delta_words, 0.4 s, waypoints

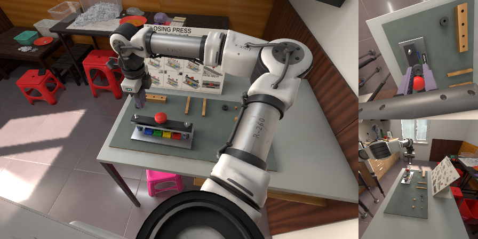R -135 435 431, 0 100 0, 20 0 98, 21. Base. Camera 1414, 0 78 63, 100 0 0

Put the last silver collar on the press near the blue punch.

R left 30 down 15 near 13 tipaway 0 close 9 B500500500
